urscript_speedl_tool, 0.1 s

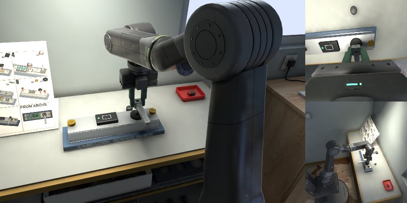R -18 459 641, 0 100 0, 95 0 31, 26. Base. Camera 587, 4 58 82, 100 -7 0

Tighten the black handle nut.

speedl(in_tool([0.000, 0.002, 0.022, 0.00, 0.00, 0.00]), a=5)
rq_move(253)
set_base([0.000, 0.000, 0.00])
